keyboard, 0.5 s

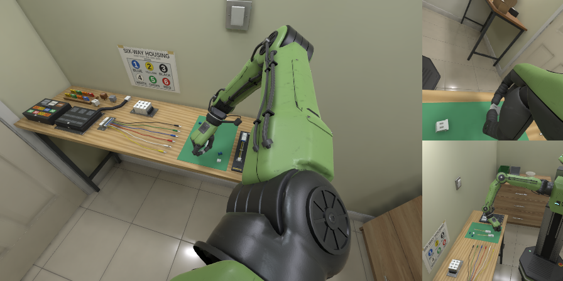R -35 575 447, -6 100 -6, -77 -8 -63, 2, tips 18 34 106, 18 58 108, 7 44 63, -10 42 56. Head -55 48. Camera 1415, 0 74 67, 100 0 0

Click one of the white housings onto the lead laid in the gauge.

> r51 x2
